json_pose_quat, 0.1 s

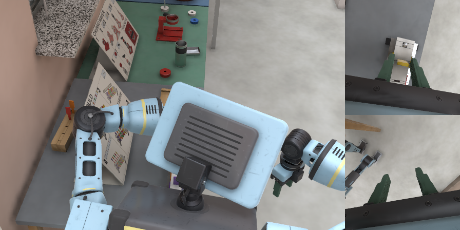R 417 -268 193, 0 -1 -100, 79 -62 1, 54. L 609 106 136, 37 5 -93, 12 -99 0, 33. Base. Camera -515 -68 1316, 72 13 -68, 20 -98 2
{"right": {"position": [0.417, -0.268, 0.193], "rotation": [0.003, 0.899, 0.439, 0.001], "gripper": 0.054}, "left": {"position": [0.609, 0.106, 0.136], "rotation": [0.012, -0.980, -0.060, -0.192], "gripper": 0.033}, "base": [0.000, 0.000, 0.000]}

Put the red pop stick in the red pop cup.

{"right": {"position": [0.416, -0.268, 0.193]}, "left": {"position": [0.609, 0.106, 0.146]}}
